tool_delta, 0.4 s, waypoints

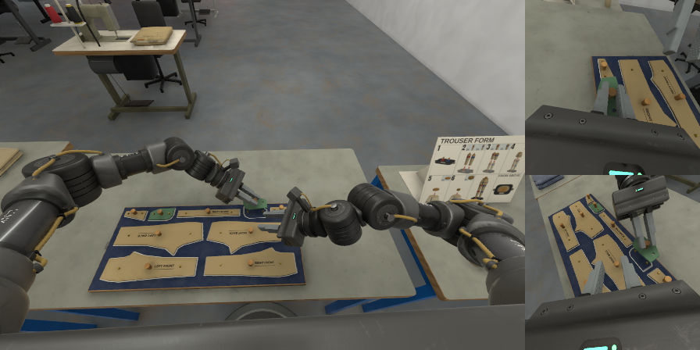R 9 521 252, -76 58 29, 36 0 93, 31. L -26 578 358, 79 56 -24, -29 0 -96, 14. Base. Camera 660, 0 78 63, 100 0 0

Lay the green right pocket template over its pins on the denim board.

R500500500500500500500 L492509509493500504486 B500500500
